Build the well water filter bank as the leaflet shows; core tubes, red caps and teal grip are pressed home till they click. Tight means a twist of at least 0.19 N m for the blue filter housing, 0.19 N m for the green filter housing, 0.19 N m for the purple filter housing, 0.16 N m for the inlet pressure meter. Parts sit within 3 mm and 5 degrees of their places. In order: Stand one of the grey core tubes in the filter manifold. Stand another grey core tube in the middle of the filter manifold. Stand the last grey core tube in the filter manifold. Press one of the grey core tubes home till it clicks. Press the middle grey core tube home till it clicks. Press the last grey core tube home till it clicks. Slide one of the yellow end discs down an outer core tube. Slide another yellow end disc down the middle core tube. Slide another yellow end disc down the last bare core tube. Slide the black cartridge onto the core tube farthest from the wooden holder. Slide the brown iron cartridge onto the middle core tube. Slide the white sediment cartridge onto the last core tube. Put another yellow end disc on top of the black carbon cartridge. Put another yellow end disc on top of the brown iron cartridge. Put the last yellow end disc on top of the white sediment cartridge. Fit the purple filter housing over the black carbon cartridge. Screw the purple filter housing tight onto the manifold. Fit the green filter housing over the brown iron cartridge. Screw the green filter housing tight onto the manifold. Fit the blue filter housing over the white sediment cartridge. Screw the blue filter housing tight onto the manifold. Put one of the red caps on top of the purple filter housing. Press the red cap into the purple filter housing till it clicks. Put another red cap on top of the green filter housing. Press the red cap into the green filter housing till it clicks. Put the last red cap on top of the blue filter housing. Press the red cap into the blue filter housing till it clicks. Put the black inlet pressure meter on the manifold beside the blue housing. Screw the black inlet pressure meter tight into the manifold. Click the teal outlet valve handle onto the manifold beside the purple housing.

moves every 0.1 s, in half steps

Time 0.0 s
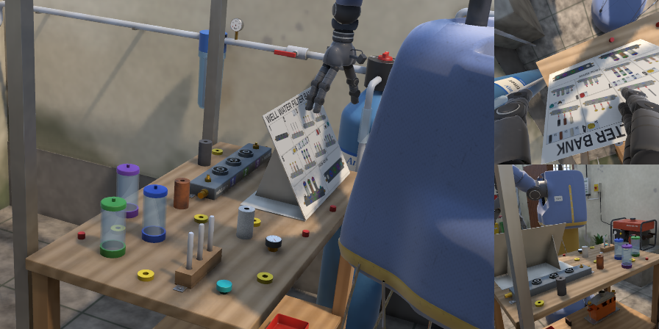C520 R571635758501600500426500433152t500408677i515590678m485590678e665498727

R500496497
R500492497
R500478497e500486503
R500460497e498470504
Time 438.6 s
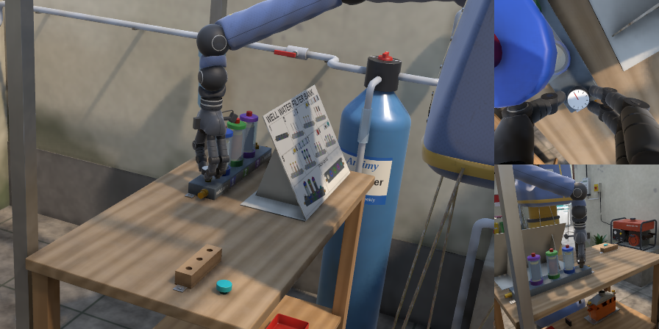C520 R484681722502600501558500419040t500469676i515531678m485531678e574548756

R502498496500398500500t500498500e483474494
R502496496500398500500m500501500
R499494496500398500500
R502498496500400500500t500504500i500495500m500495500e482472492
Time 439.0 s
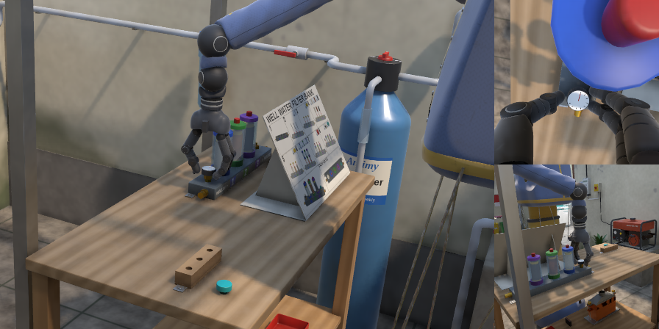C520 R484681721501600501598499481042t500467677i515531678m485532678e571542756

R502496496499400499500t500505500
R500496497500414500500i500495500m500495500
R500496497500452500500t500505500i500495500m500495500
R500496497t500505500i500499500m500500499
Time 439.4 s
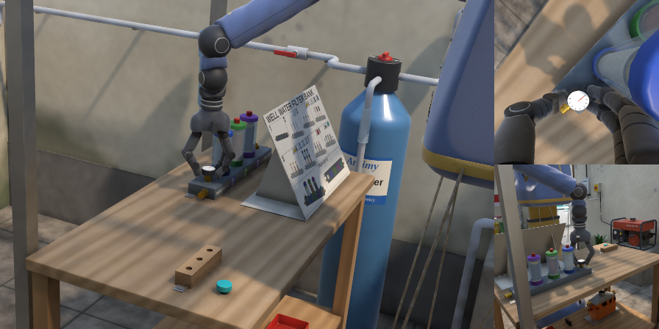C520 R485681721501600501596499529032t500472677i515527679m485527679e568536754

Rt500501499i500498499m500498499
Rt500509497i500491497m500491497
R501496499500510500500t500517493i500485495m500484495
R501496499500530500500t500522492i500482494m500481494
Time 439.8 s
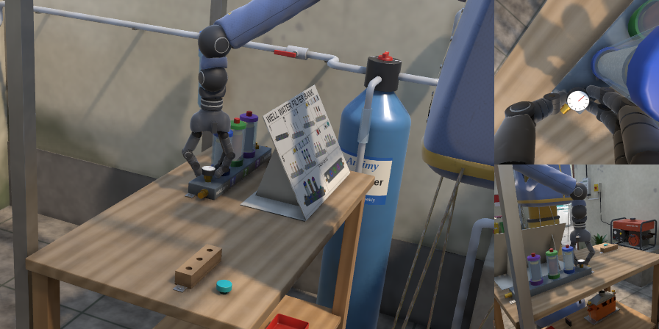C520 R485681721501600501597499524030t500474676i515526678m485526678e569537754

R501496499500548500500t500521492
R500496497501554501500
R500496497501554501500e503516500
R501496499500556500500
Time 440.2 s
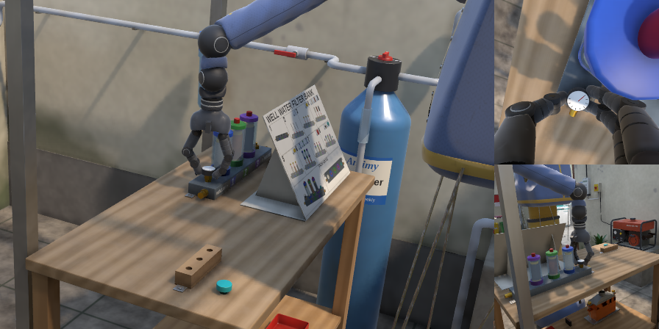C520 R485681721501600501599499485029t500474676i515526678m485526678e570540755

R500496497500556500500
R500494497501556501500
R501494499501554501500
R500496497500554500500
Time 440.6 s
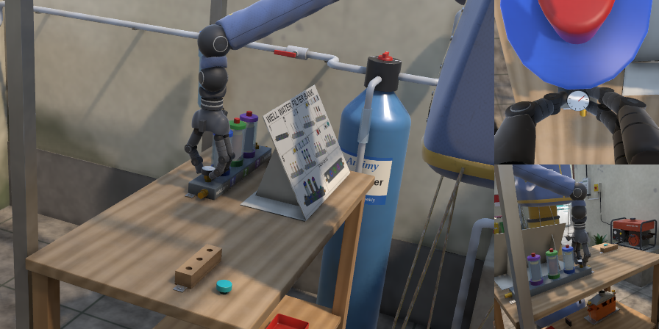C520 R485681722501600501587499451029t500474676i515526678m485526678e572544756

R500496497500556500500
R500494497501556501500e507516502
R500494497501556501500
R500496497500556500500
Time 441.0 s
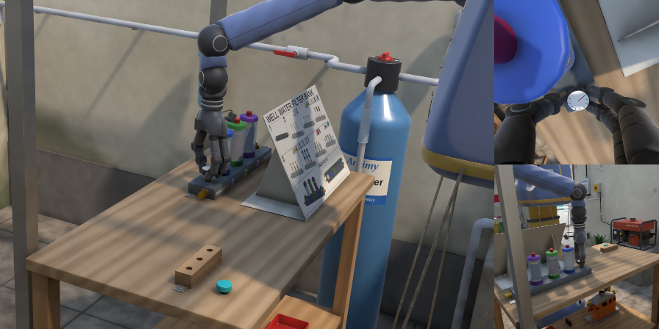C520 R485681722501600500556500417029t500474676i515526678m485526678e574547756

R500494497500556500500
R500494497501554501500
R500494497501546501500e503510500
R500494497500526500500
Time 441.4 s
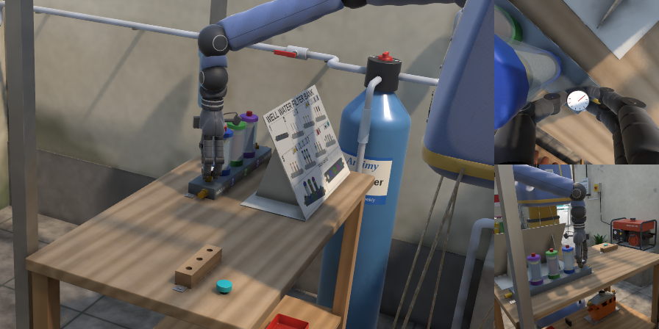C520 R485681722501600500526500403029t500474676i515526678m485526678e575551757

hold
hold
R500496497500500500500
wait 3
Rt500520492i500484495m500484495
Rt500510497i500492498m500492498
R499494496501494501500t500499500i500501500m500500501
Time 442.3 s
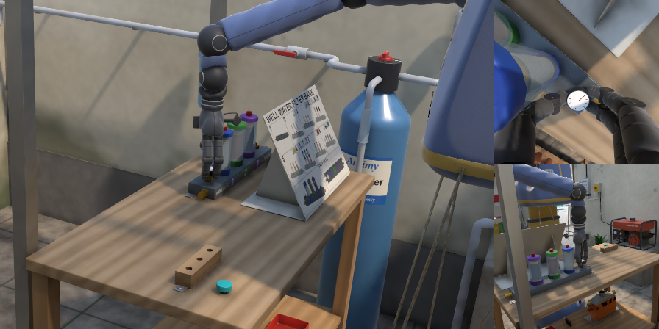C520 R485681722502600500521499402029t500474676i515526678m485526678e575551757

R499494496501458501500t500498500i500502500m500502500
R499496496501420501500t500498500i500503500m500503500
R499496496500402500500t500497500i500503500m500504500
R500496497500398500500t500497500i500503500m500504500e480468493
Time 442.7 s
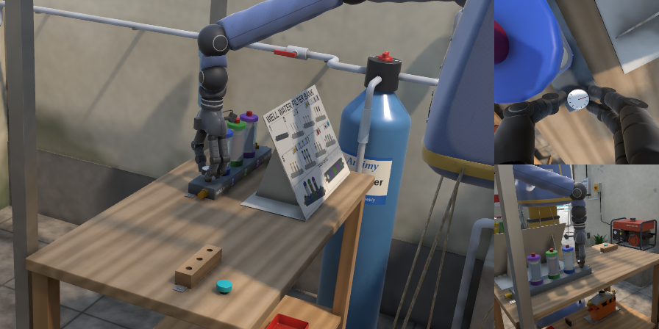C520 R484681722501600500564500423035t500471676i515529678m485528678e574547756

R502498496500398500500
R502496496500398500500t500498500
R502496496500398500500t500504500i500495500m500495500
R500496497500398500500i500495500m500495500
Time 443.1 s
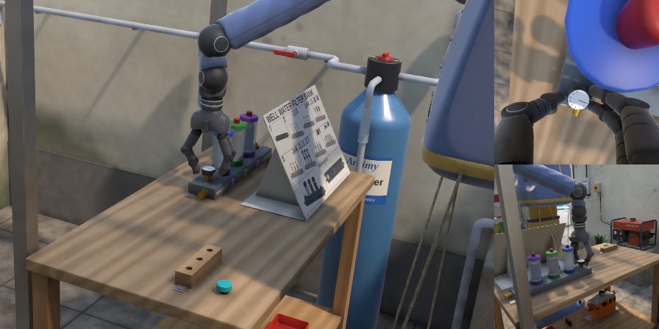C520 R484681721501600500598499479040t500468676i515531678m485531678e571540756

R500496497500412500500i500495500m500495500
R502496496500448500500t500504500i500501500m500499500
Rt500501500i500499500m500499500
Rt500509497i500492498m500493498
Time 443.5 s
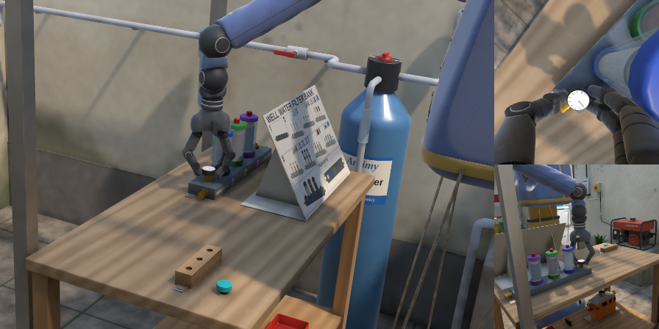C520 R485681721501600500596499529033t500473677i515529678m485527678e569537755

Rt500517494i500484495m500486496
R501496499500508500500t500521492i500481494m500482494e494502497
R500496500500528500500e499506499
R500496500500546500500t500521492i500482494m500483494
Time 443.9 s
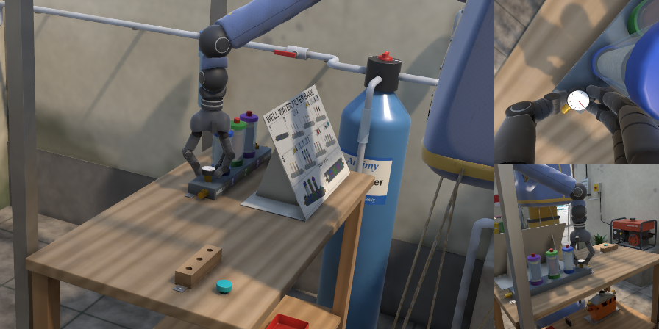C520 R485681721501600500598499521029t500475676i515526678m485526678e569537755

R500496500501554499500
R501496499503556500500
R501496499501556501500
R501496499500556500500
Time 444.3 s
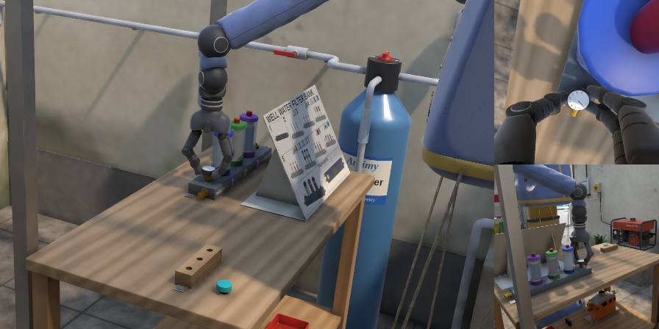C520 R485681721501600501598499480029t500475676i515526678m485526678e571541756

R501496499500556500500
R501496499500556500500
R501496499501556501500e503514500
R501496499501550501500
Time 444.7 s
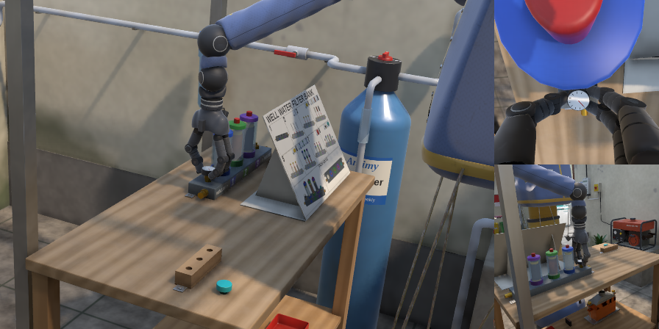C520 R485681722501600500582499443029t500475676i515526678m485526678e573545756

R500496497500538500500
R501496499500500500500
hold
hold
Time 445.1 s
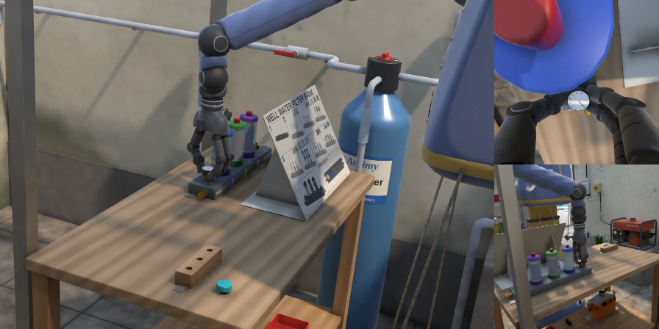C520 R485681722501600500577500436029t500475676i515526678m485526678e573545756

hold
hold
hold
R500496497500504500500
R500496497500510500500
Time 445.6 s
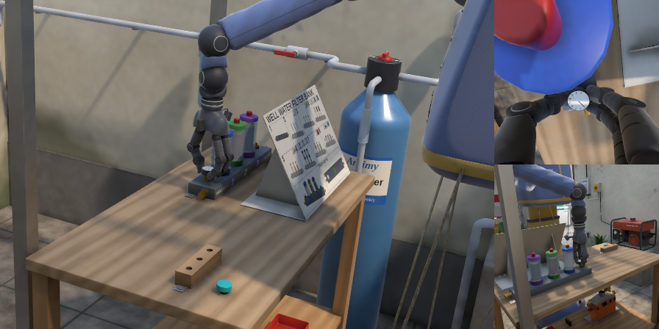C520 R485681722501600500576499435029t500475676i515526678m485526678e573545756

hold
hold
hold
Rt500511497i500491498m500491498
R502492496t500499500i500499500m500499500
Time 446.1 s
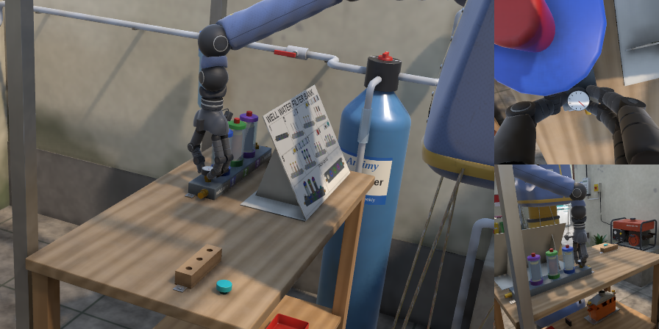C520 R485681722501600500574499433029t500475676i515526678m485526678e573546756

R502490496t500498500i500501500m500501500
R500486497t500498500i500503500m500503500
R500470497t500498499i500504499m500504499
R502458493t500501500i500499500m500500499
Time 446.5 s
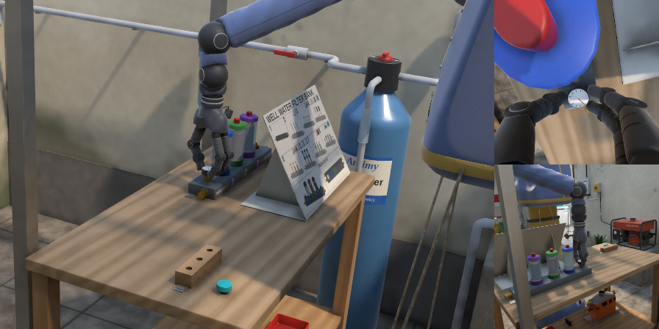C520 R485678722501600500574500433035t500472676i515529678m485529678e574544757

R506458465500494500500t500497500i500502500m500502500
R512466433500488500500
R513480404501482499500t500496500e474492483
R515492389501480499500e460496474
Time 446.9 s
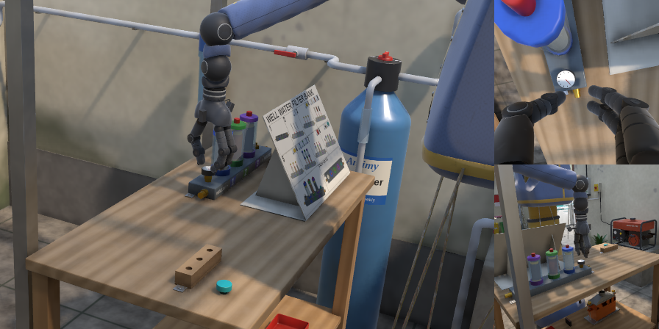C520 R486672710500600501579500439039t500469676i515530678m485530678e571541756

R517500385500476500500
R518504386500474500500
R517504388499474499500
R517506385499472499500
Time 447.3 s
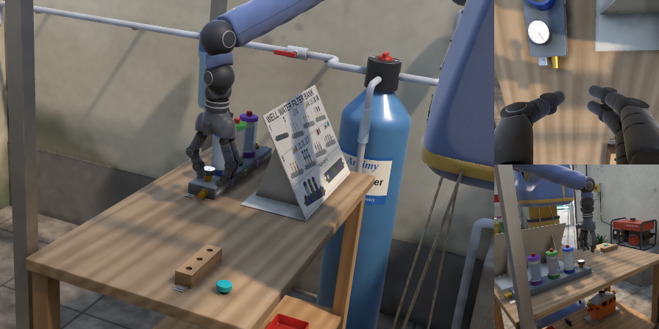C520 R489673686500600501589500454041t500468676i515531678m485531678e562543749

R517508385500470500500e450512457
R518506386500470500500e448512452
R517506388500470500500e447514448
R518506386499470499500e447516445
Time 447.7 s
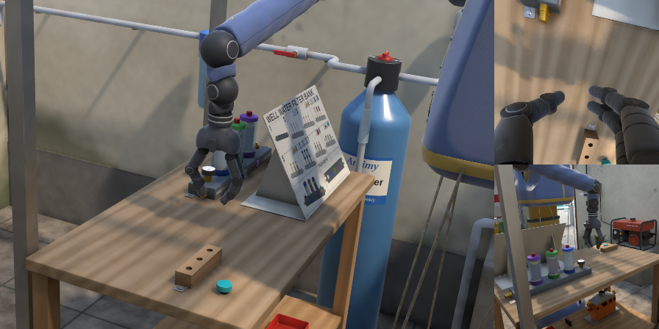C520 R492674662500600501597500475041t500467676i515531678m485531678e550545739

R517506385497468500500e448514442
R517506388499468501500
R518506386500470500500
R517506385500470500500
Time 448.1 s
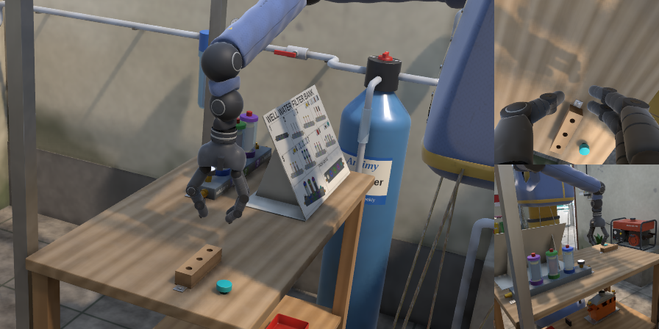C520 R495676638500600501600500498041t500467676i515531678m485531678e538548725

R515506386500470500500
R518506386500472500500
R517506388499474501500e454514420
R515506386499476501500e455510414
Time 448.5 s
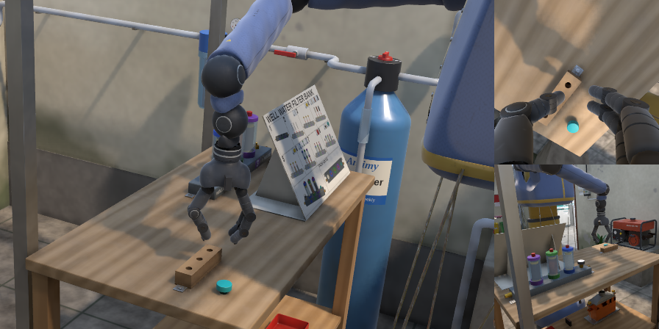C520 R497678617500600501599500517041t500467676i515531678m485531678e527551708

R517506388500476500500e459516413
R518508389500478500500e463520412
R516510407500484500500
R512514430500490500500
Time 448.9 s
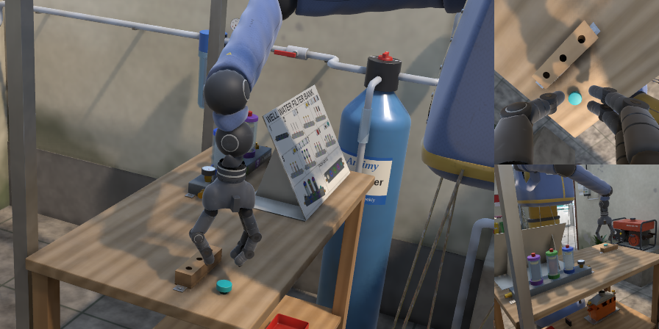C520 R500680594500600500594500533041t500467676i515531678m485531678e518554689

R508518461
R502518487499498501500
R500514500
R500508500
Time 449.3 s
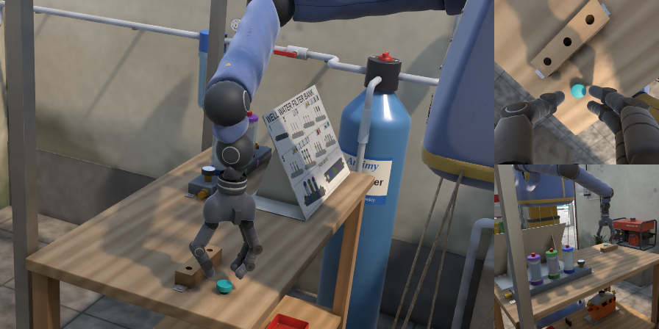C520 R501684587499600500593501536041t500467676i515531678m485531678e517558684

R503502497500500500500
hold
hold
R500498497
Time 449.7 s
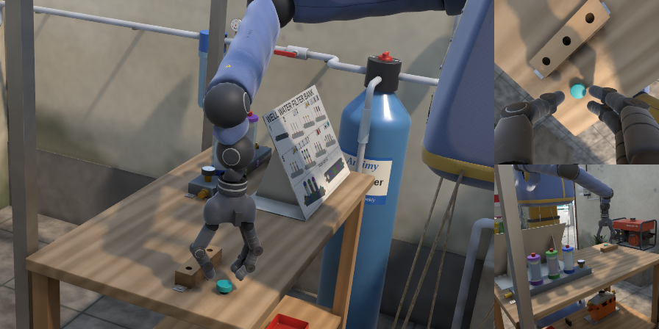C520 R501685587499600500593501537041t500467676i515531678m485531678e517558684

hold
hold
R500500500
hold
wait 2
